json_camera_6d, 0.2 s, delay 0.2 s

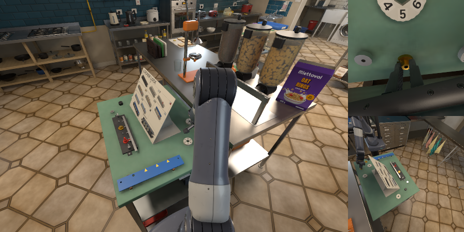R 173 103 887, 29 51 81, -67 -50 55, 15. Base. Camera 693, 0 -74 -67
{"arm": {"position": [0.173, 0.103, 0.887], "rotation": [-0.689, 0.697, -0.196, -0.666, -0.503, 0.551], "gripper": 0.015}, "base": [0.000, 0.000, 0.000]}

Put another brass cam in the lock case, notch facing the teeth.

{"arm": {"position": [0.172, 0.081, 0.867], "rotation": [-0.687, 0.699, -0.199, -0.669, -0.501, 0.549], "gripper": 0.000}, "base": [0.000, 0.000, 0.000]}
